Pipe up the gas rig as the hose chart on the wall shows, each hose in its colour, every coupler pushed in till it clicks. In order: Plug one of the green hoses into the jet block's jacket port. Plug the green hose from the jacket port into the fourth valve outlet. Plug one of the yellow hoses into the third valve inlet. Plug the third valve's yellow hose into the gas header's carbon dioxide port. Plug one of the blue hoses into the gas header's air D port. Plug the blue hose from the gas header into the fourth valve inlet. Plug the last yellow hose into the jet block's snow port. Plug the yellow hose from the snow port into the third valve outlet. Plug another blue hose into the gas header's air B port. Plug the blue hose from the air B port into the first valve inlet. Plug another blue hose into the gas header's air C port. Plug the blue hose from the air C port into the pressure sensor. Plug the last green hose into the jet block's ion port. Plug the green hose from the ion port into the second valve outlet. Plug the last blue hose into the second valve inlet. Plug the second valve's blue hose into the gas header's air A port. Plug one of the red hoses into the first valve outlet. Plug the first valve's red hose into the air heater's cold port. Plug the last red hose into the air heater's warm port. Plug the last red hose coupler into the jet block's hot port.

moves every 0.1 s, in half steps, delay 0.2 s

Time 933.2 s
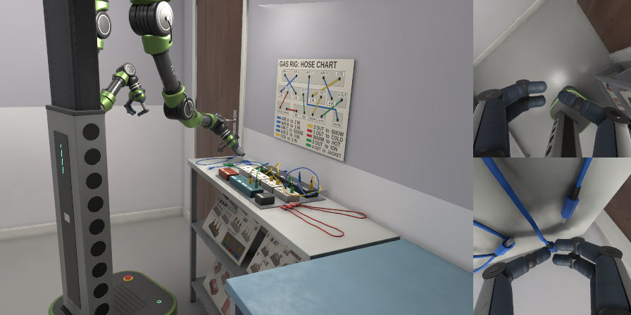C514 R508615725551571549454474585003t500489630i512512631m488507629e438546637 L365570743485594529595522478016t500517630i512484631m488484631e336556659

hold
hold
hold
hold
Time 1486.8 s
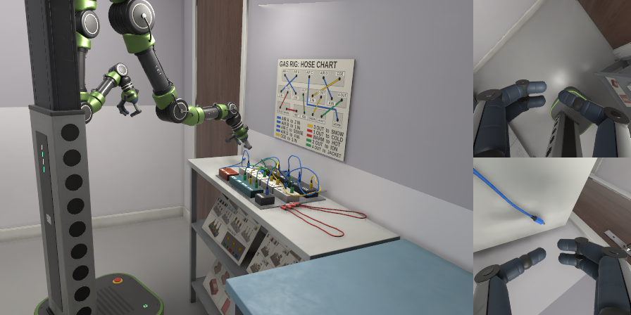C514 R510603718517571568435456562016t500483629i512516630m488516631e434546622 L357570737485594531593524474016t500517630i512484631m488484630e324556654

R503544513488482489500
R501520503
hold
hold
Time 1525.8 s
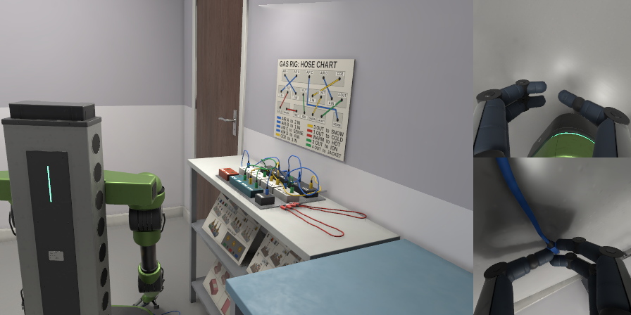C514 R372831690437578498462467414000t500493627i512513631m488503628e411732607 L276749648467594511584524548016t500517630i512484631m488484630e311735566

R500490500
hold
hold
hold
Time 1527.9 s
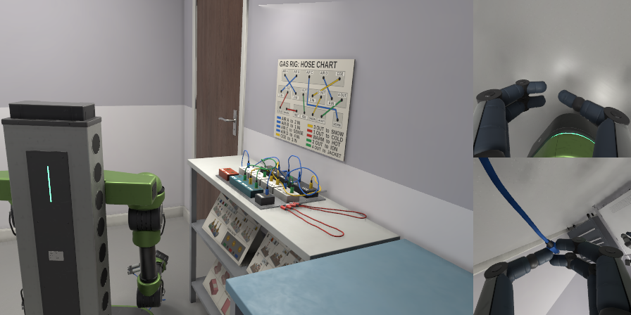C514 R363771696409540514469458415000t500492628i512513631m488503629e415736588 L276749648467594511584524548016t500517630i512484631m488484630e311735566

R485398521510502534500
R485398521510502534500
R486398522510502534500
R486398522510502534500
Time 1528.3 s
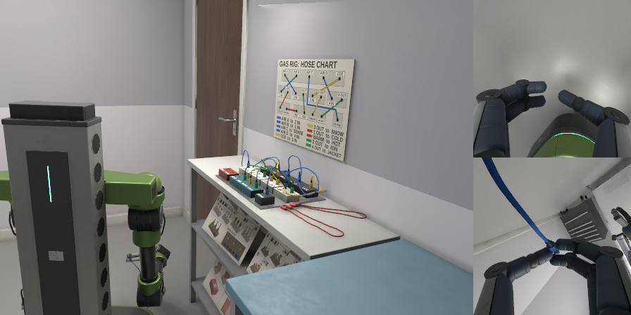C514 R360756700404524517475458413000t500492628i512513631m488503629e415736589 L276749648467594511584524548016t500517630i512484631m488484630e311735566

R486398522510502534500
R486398522510504534500
R487396525509504536500
R487398525510504537500
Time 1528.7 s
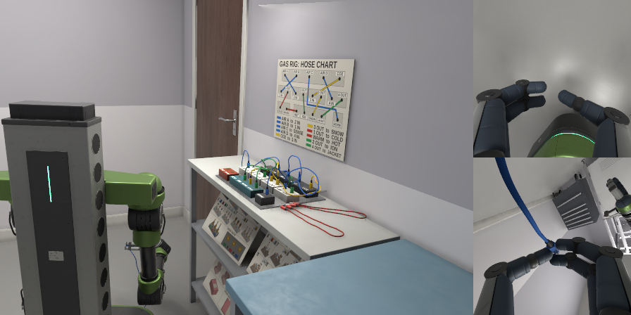C514 R357737704402502519482458411000t500492628i512513631m488503629e415735592 L276749648467594511584524548016t500517630i512484631m488484630e311735566

R489398526510504537500
R488400523510504537500
R488396523510504534500
R489396521509506531500
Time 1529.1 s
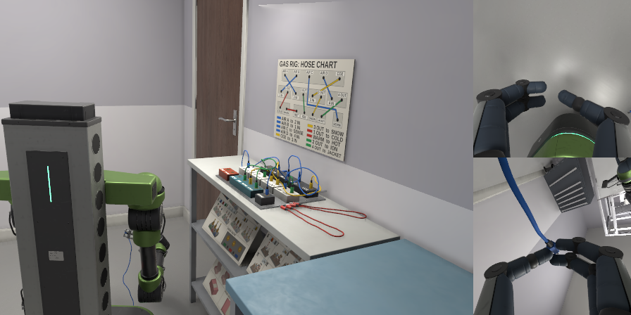C514 R355720708404481521488460409000t500492628i512513631m488503629e414735596 L276749648467594511584524548016t500517630i512484631m488484630e311735566

R493396519508506529500
R494394517508506524500
R494394512507506522500
R495394511506506519500
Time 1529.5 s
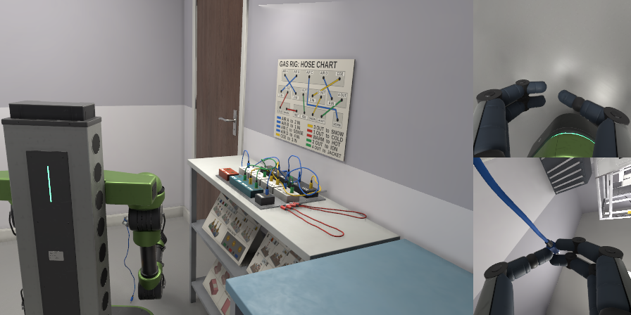C514 R354703712409464522492463408000t500492628i512513631m488503629e413734599 L276749648467594511584524548016t500517630i512484631m488484630e311735566

R495392509505506516500
R496392507504504513500
R495392506503504511500
R495390504503506508500
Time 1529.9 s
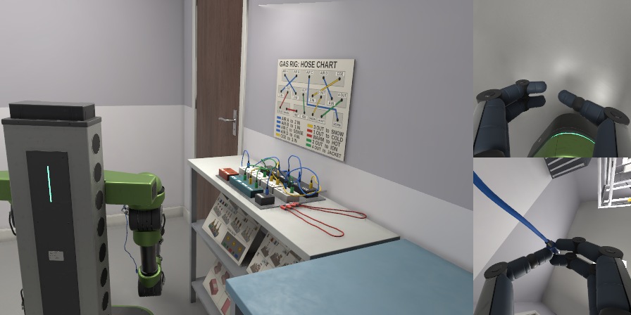C514 R353688714413456524492465407000t500492628i512513631m488503629e412733602 L276749648467594511584524548016t500517630i512484631m488484630e311735566

R498390504503506508500
R499390502502506505500
R500394500502506505500
R500408500
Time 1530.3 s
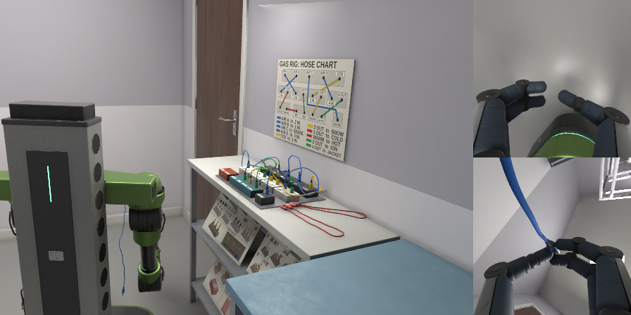C514 R353668715417451526491466406000t500492628i512513631m488503629e411731610 L276749648467594511584524548016t500517630i512484631m488484630e311735566

R501428498
R501456498t500503500i500488491m500500499
hold
R500490500
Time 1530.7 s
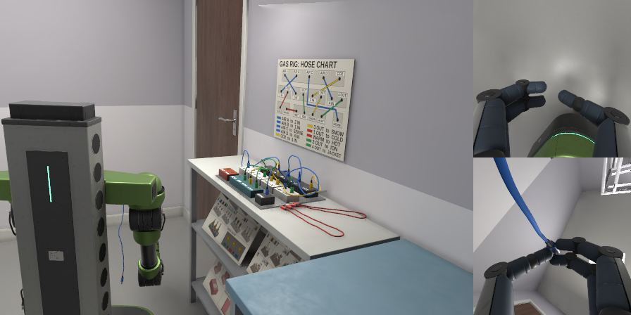C514 R353656715418450527490466406000t500492628i512513631m488503629e409729615 L276749648467594511584524548016t500517630i512484631m488484630e311735566

hold
Rt500502499i500491495
hold
hold
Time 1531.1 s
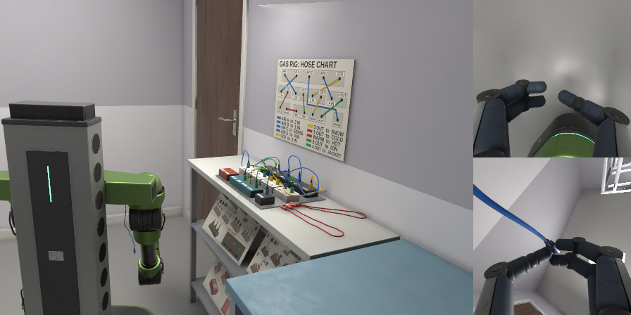C514 R353654715418450527490466406000t500491630i512513631m488503629e409728616 L276749648467594511584524548016t500517630i512484631m488484630e311735566

Rt500503498
R499496497 L500496500
R499490497e501492498 L500490500e499492502
R499482497e501484498 L500482500e500482500
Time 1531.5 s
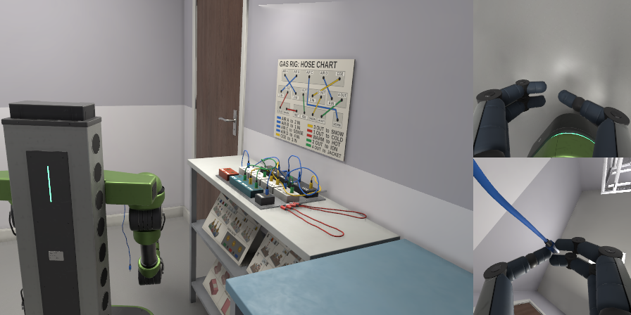C514 R353654715418450527490466406000t500491630i512513631m488503629e409728616 L276749648467594511584524548016t500517630i512484631m488484630e311735566

R501472498e501472498 L500474500e500472500
R501466498e501466498 L498466499e500464500
R501458498e501458498 L498458499e500458500
R501450498e500450500 L501448498e500452500
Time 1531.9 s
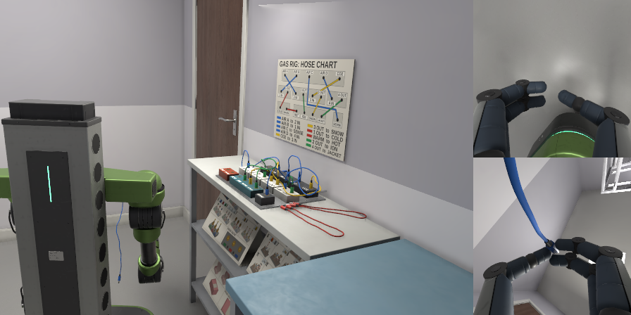C514 R353651715418450527490466406000t500491629i512513631m488503629e409726616 L276746648467594511584524548016t500517630i512484631m488484630e311733566

R501440498e499446502 L501440498e499448502
R501432498e499442506 L501434498e497446505
R501432498e499442506 L500432500e496446507
R501438498e498444504 L500438500e497446505
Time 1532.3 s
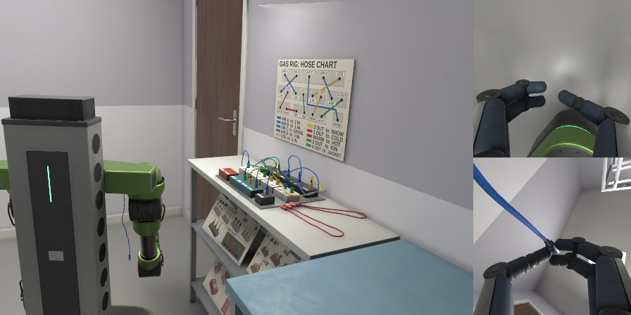C514 R353643715418450527490466406000t500491629i512512631m488503629e409718616 L276738648467594511584524548016t500517630i512484631m488484630e311726566

R501444498e500446500 L500444500e499446502
R501442498e499446502 L500444500e499446502
R500446500e500446500 L500446500e500446500
R500444500e500446500 L501444498e500446500
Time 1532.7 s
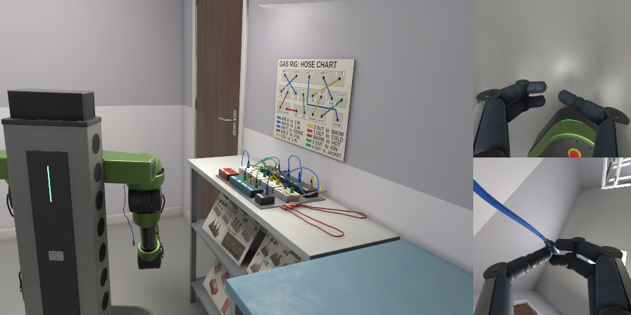C514 R353633715418450527490466406000t500491629i512512631m488503629e409709617 L276728648467594511584524548016t500517630i512484631m488484630e311717567

R500444500e500446500 L501444498e500446500
R501444498e500446500 L501446498e500446500
R501446498e501446498 L500448500e500446500
R501444498e500446500 L500446500e500446500
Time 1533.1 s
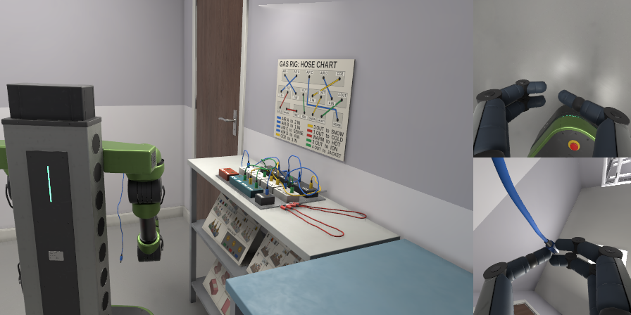C514 R353624715418450527490466406000t500491629i512512631m488503629e409700617 L276719648467594511584524548016t500517630i512484631m488484630e311708567

R501446498e501446498 L500444500e500446500
R499442497e500444500 L501440498e499446502
R499442497e500444500 L501442498e499446502
R499442497e500446500 L501444498e500446500
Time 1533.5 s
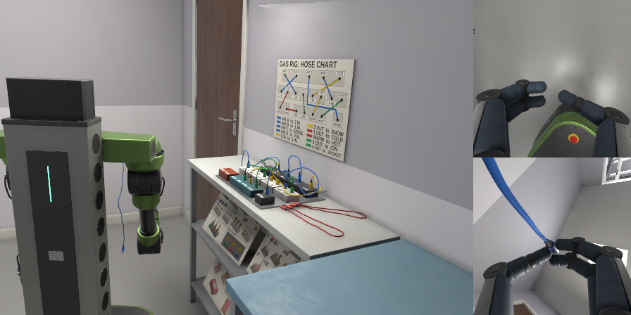C514 R353615715418450527490466406000t500491629i512512631m488503629e409691617 L276710648467594511584524548016t500517630i512484631m488484630e311699567

R501444498e500446500 L500446500e500446500
R501446498e501446498 L500446500e500446500
R501446498e501446498 L500446500e500444500
R501444498e500444500 L501444498e500444500
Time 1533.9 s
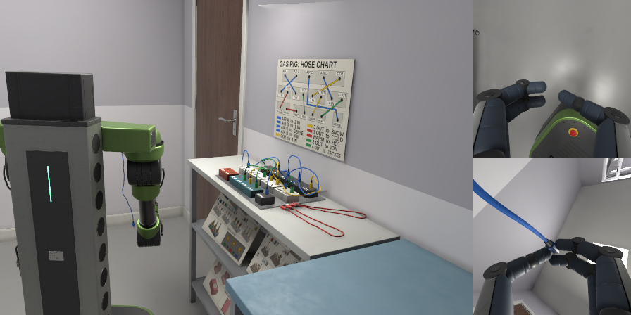C514 R353606715418450527490466406000t500491629i512512631m488503629e409682617 L276701648467594511584524548016t500517630i512484631m488484630e311690567

R501444498e500444500 L501444498e500444500
R501444498e500444500 L501444498e500444500
R501442498e500444500 L501442498e499444502
R501444498e500444500 L499444497e500444500
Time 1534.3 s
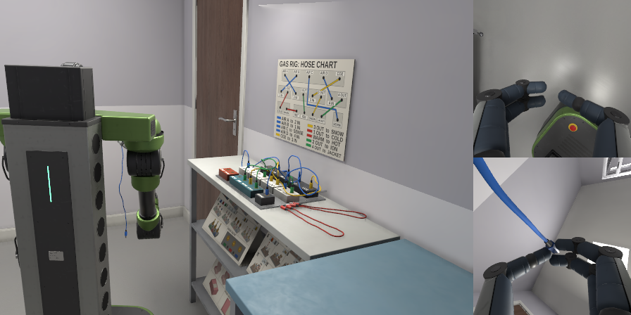C514 R353596715418450527490466406000t500491629i512512631m488503629e409671617 L276691648467594511584524548016t500517630i512484631m488484630e311679567

R501442498e500444500 L499442497e499444502
R501440498e499444502 L500442500e499444502
R501440498e499444502 L500442500e499444502
R501440498e499444502 L500442500e499444502
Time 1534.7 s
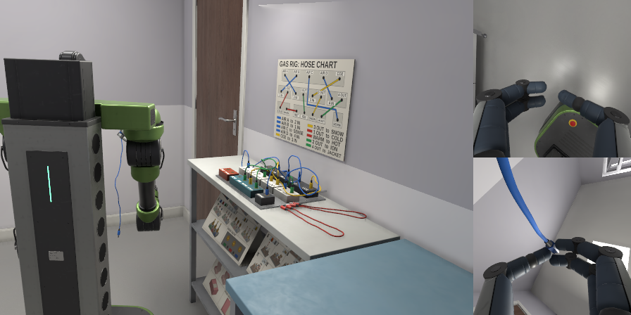C514 R353588715418450527490466406000t500491629i512512631m488503629e409664617 L276683648467594511584524548016t500517630i512484631m488484630e311672567

R501442498e500444500 L501444498e500444500
R501444498e500444500 L501444498e500444500
R499444497e500444500 L501444498e500444500
R499444497e500444500 L501442498e499444502
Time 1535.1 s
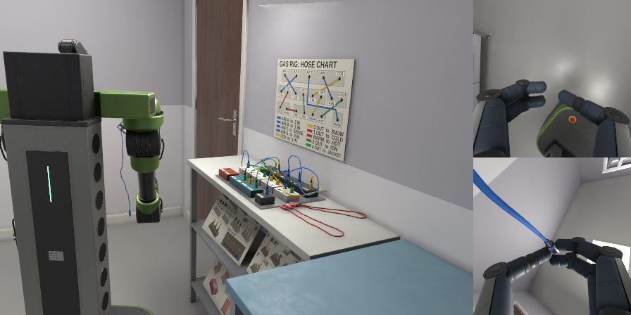C514 R353577715418450527490466406000t500491629i512512631m488503629e409653617 L276672648467594511584524548016t500517630i512484631m488484630e311660567

R499444497e500444500 L501444498e500444500
R501442498e500444500 L501442498e499444502
R501444498e500444500 L501444498e500444500
R501442498e500444500 L501444498e499444502
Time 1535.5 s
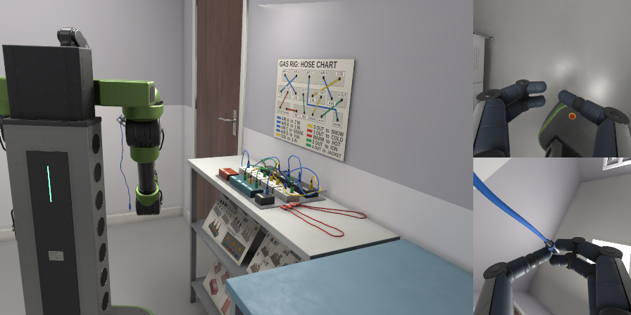C514 R352569715418450527490466406000t500491629i512512631m488503629e409646617 L276664648467594511584524548016t500517630i512484631m488484630e311654567

R501444498e500444500 L500446500e500444500
R502448496e502446496 L500450500e501444498
R502454496e501448494 L501456498e503444495
R501464498e501458494 L501464498e503454495
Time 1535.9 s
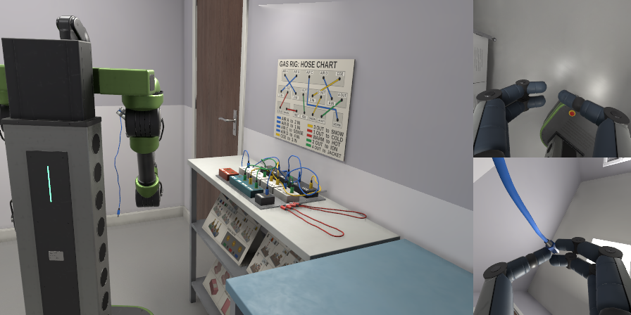C514 R353560715418450527490466406000t500491629i512512631m488503629e409637617 L276655648467594511584524548016t500517630i512484631m488484630e311644567

R501472498e500468496 L501472498e502466496
R501482498e500480500 L501480498e500480500
hold
hold
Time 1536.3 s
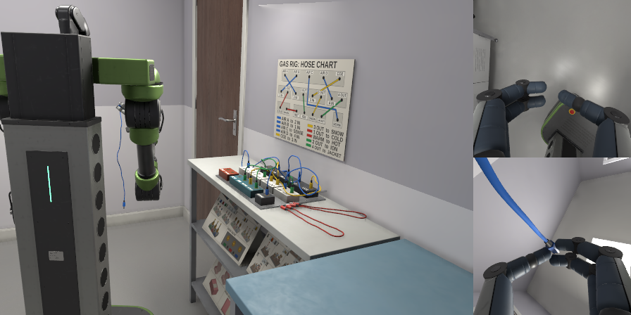C514 R353555715418450527490466406000t500491629i512512631m488503629e409629616 L276650648467594511584524548016t500517630i512484631m488484630e311636566

hold
hold
hold
R499492497 L499494497
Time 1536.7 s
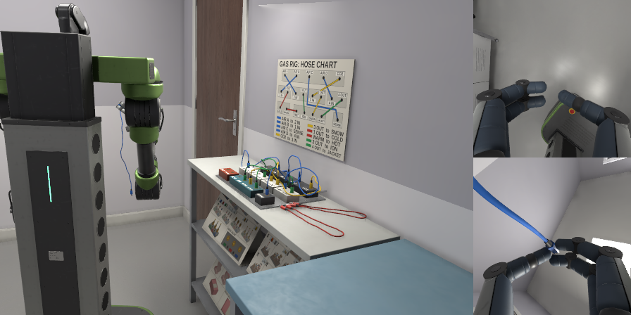C514 R353554715418450527490466406000t500491629i512512631m488503629e409628616 L276649648467594511584524548016t500517630i512484631m488484630e312635566

R499484497e499486502 L499486497e499488502
R499474497e500476500 L501474498e499476502
R501462498e500462500 L500464500e500462500
R502454496e501454498 L501456498e500454500
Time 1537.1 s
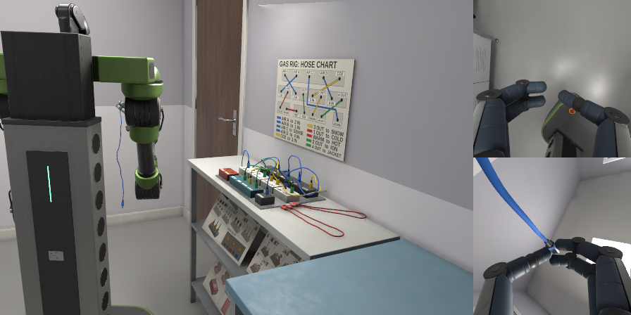C514 R353553715418450527490466407000t500491629i512512631m488503629e409628616 L276648648467594511584524548016t500517630i512484631m488484630e311635566

R502446496e499448502 L501446498e499448502
R501436498e500444504 L501436498e497446505
R501430498e498442508 L501430498e495446509
R501434498e499442506 L500436500e496446507
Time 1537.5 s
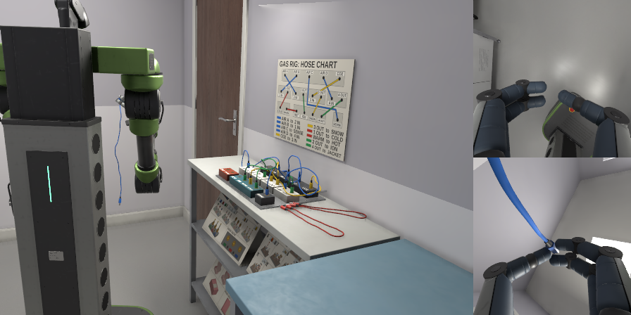C514 R353544715418450527490466406000t500491629i512512631m488503629e409619616 L276639648467594511584524548016t500517630i512484631m488484630e311626566

R501438498e500444504 L501438498e497446505
R501444498e500446500 L501446498e499446502
R501444498e500446500 L501444498e499446502
R502444496e500446500 L501444498e499446502
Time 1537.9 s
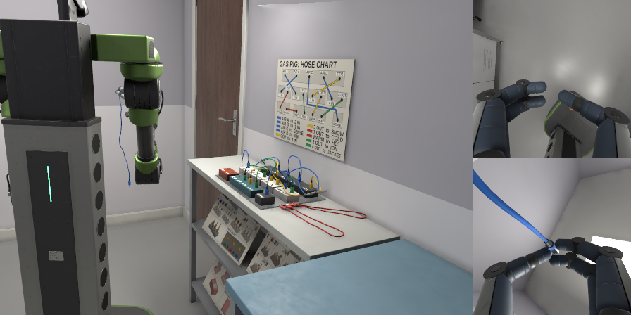C514 R353534715418450527490466406000t500491629i512512631m488503629e409609617 L276629648467594511584524548016t500517630i512484631m488484630e311617567

R502446496e500446500 L499444497e499446502
R501446498e501446498 L499446497e500446500
R499444497e500446500 L501446498e499446502
R499444497e500446500 L501446498e499446502
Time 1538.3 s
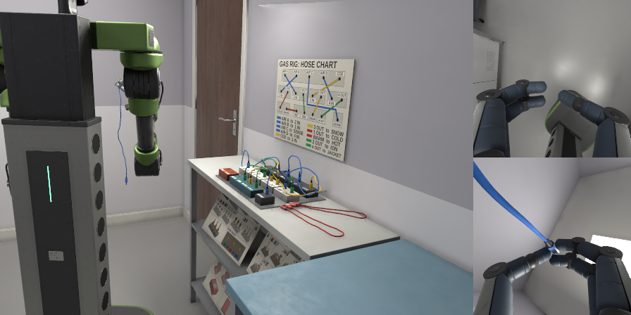C514 R353526715418450527490466406000t500491629i512512631m488503629e409603617 L276621648467594511584524548016t500517630i512484631m488484630e311611567

R499444497e500446500 L501446498e499446502
R501444498e499446502 L501442498e499446502
R501444498e500446500 L501444498e499446502
R502444496e500446500 L501444498e499446502
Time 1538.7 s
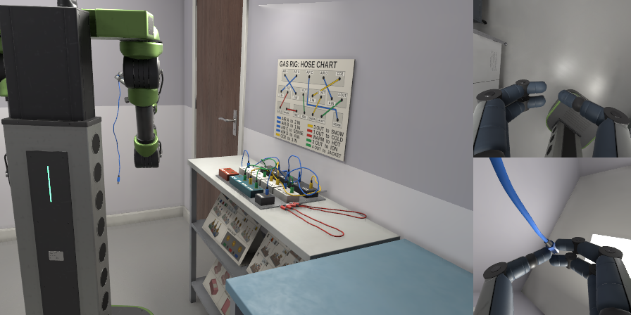C514 R352517715418450527490466406000t500491629i512512631m488503629e409594617 L276612648467594511584524548016t500517630i512484631m488484630e311602567

R502446496e500446500 L501448498e500446500
R502444496e500446500 L501444498e499446502
R501444498e500446500 L501446498e499446502
R501442498e499444502 L501442498e499446502
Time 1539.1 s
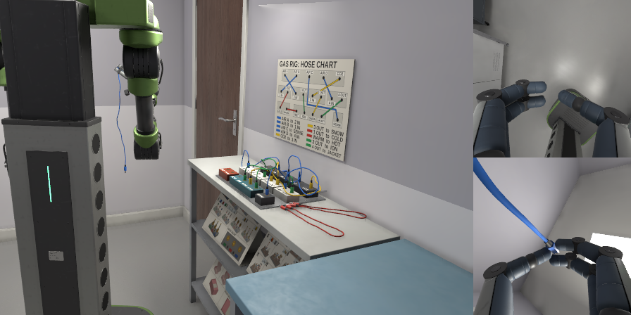C514 R353508715418450527490466406000t500491629i512512631m488503629e409585617 L276604648467594511584524548016t500517630i512484631m488484630e311593567

R501442498e499444502 L501444498e499446502
R501446498e500446500 L501446498e500446500
R502446496e500446500 L499446497e500446500
R502444496e500446500 L499444497e499446502
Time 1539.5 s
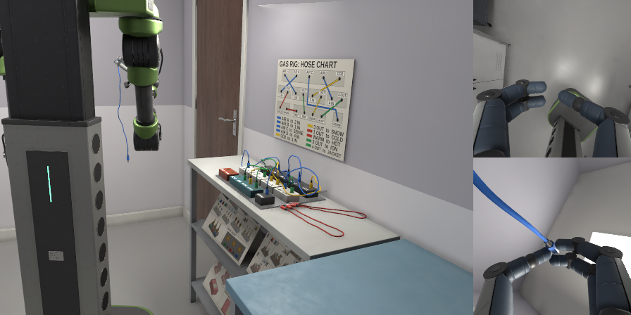C514 R353499715418450527490466406000t500491629i512512631m488503629e409576617 L276594648467594511584524548016t500517630i512484631m488484630e311584567

R500444496e500446500 L501444498e499446502
R499444497e500446500 L501444498e499446502
R499444497e500446500 L501444498e499446502
R501444498e500446500 L501446498e499446502
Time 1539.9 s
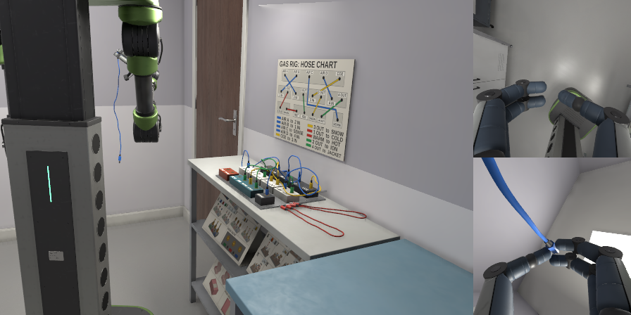C514 R353491715418450527490466406000t500491629i512512631m488503629e409567617 L276586648467594511584524548016t500517630i512484631m488484630e311575567

R502446496e500446500 L501446498e500446500
R502448496e501446498 L501448498e500446500
R502452496e500448496 L501452498e502444496
R501460498e501452494 L501460498e503448495
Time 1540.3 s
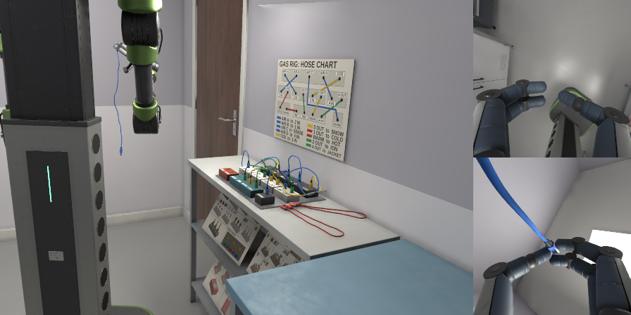C514 R353482715418450527490466406000t500491629i512512631m488503629e409558617 L276577648467594511584524548016t500517630i512484631m488484630e311566567

R501470498e500464496 L501470498e503460495
R501482498
hold
hold
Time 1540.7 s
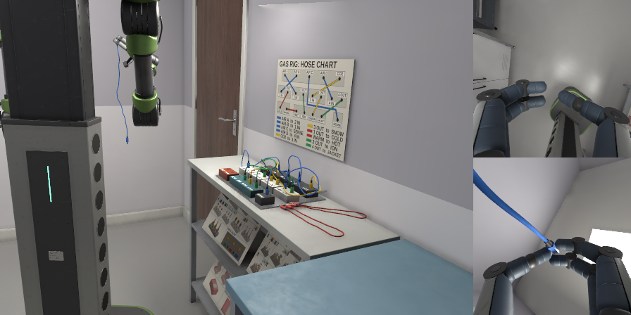C514 R353476715418450527490466406000t500491629i512512631m488503629e409550616 L276571648467594511584524548016t500517630i512484631m488484630e311558566

hold
hold
R500496496 B501502496
B504504487
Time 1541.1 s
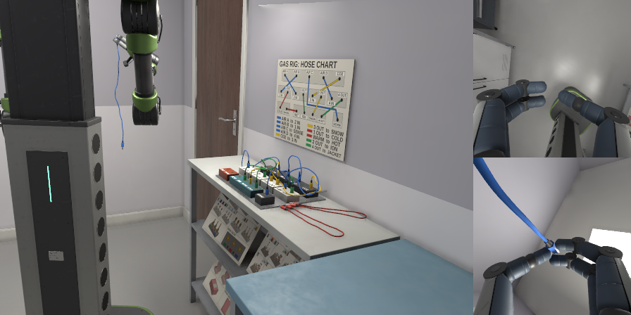C514 R353475715418450527490466406000t500491629i512512631m488503629e409549616 L276570649467594511584524548016t500517630i512484631m488484630e312557566

L499498497 B508508476
B512511467
B516514457
B519517448
